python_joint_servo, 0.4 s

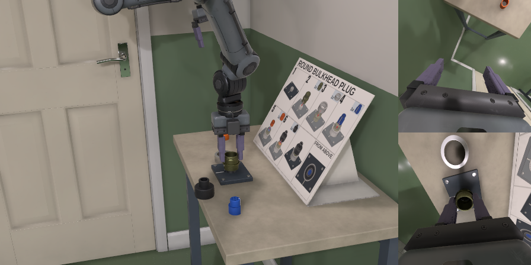R joints 25 45 -81 78 -37 -30 -151, 292 -299 59, 0 0 -100, 96 -27 0, 39. L joints 7 -7 -5 94 49 -93 48, 485 202 278, 16 -15 -98, -99 -5 -16, 94. Torso joints 786. Base. Camera -233 -1335 584, 36 86 -37, 91 -40 -4
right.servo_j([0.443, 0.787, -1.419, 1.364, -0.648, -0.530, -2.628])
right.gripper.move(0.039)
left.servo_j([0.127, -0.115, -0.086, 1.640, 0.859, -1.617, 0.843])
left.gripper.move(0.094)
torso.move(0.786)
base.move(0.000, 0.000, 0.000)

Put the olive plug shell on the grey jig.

right.servo_j([0.441, 0.771, -1.425, 1.332, -0.633, -0.519, -2.641])
right.gripper.move(0.027)
